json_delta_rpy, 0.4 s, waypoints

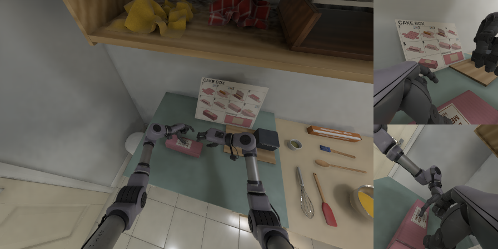R 520 -93 152, 16 41 -90, 35 83 44, 50, tips 15 14 124, 23 79 126, 5 79 125, -11 40 66, -27 38 59. L 593 -9 87, -21 -58 -78, -84 52 -16, 52, tips 17 0 124, 25 -92 125, 5 -44 74, -11 -40 66, -27 -37 60. Base. Head 0 57. Camera 230 0 787, 54 0 -84, 0 -100 0

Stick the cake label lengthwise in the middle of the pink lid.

{"right": {"position": {"x": -0.5, "y": -0.2, "z": -0.2}, "thumb": {"thumb_x": 0.1, "thumb_y": 0.0, "thumb_z": 0.0}, "index": {"index_x": 0.3, "index_y": -0.5, "index_z": 0.0}, "middle": {"middle_x": 0.0, "middle_y": -0.6, "middle_z": 0.0}, "ring": {"ring_x": -0.2, "ring_y": 0.4, "ring_z": -0.4}, "little": {"little_x": -0.4, "little_y": 0.6, "little_z": -0.6}}, "left": {"position": {"x": -5.0, "y": -13.3, "z": 9.4}, "rotation": {"roll": -0.1, "pitch": -0.2, "yaw": 0.1}, "grip": 0.54, "thumb": {"thumb_x": -2.1, "thumb_y": -0.1, "thumb_z": -0.1}, "index": {"index_x": -0.2, "index_y": -0.2, "index_z": 0.0}, "middle": {"middle_x": 0.0, "middle_y": 0.0, "middle_z": 0.1}, "ring": {"ring_x": -0.1, "ring_y": 0.0, "ring_z": 0.1}, "little": {"little_x": -0.1, "little_y": 0.0, "little_z": 0.1}}, "base": {"forward": -0.1, "left": 0.0, "turn_left": 0.0}, "head": {"pan": 0.0, "tilt": 0.1}}
